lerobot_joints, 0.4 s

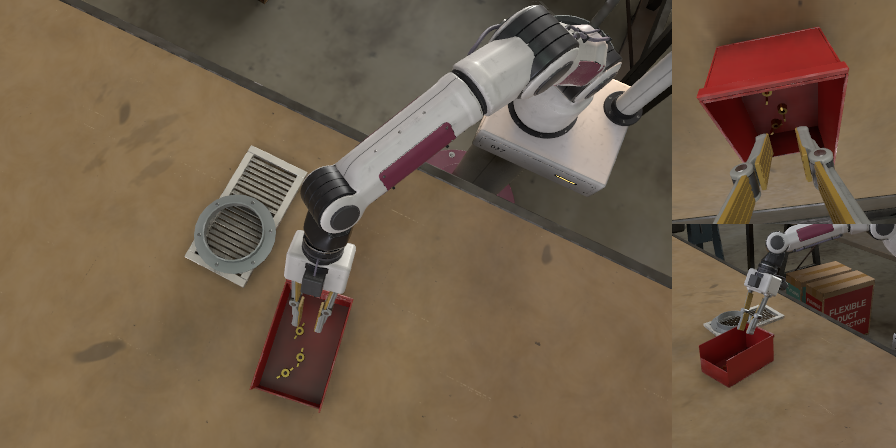R joints 27 40 65 26 51 -51, 718 -253 128, 53 11 -84, -20 98 0, 28. Camera 751 -194 985, -23 -11 -97, -45 89 1
{"j1.pos": 27.2, "j2.pos": 40.5, "j3.pos": 64.5, "j4.pos": 25.8, "j5.pos": 51.2, "j6.pos": -51.0, "grip.pos": 20}

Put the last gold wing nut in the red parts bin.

{"j1.pos": 29.1, "j2.pos": 26.6, "j3.pos": 80.2, "j4.pos": 27.0, "j5.pos": 50.4, "j6.pos": -54.0, "grip.pos": 71}
